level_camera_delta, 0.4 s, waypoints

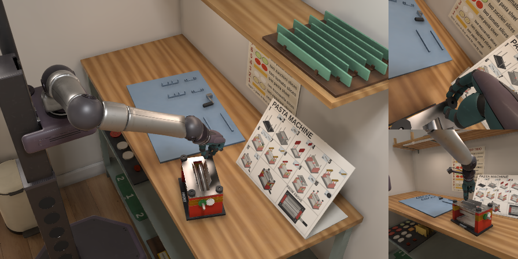R 41 1158 1216, 0 100 1, 64 -1 77, 16, tips 17 31 124, 24 61 125, 6 63 125, -10 43 56, -22 42 51. Base. Camera 1290, -1 65 76, 100 1 0

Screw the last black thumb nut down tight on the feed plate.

R501501498500471500508t500495500i500505500m500505500r500499501l500500500 B500500500
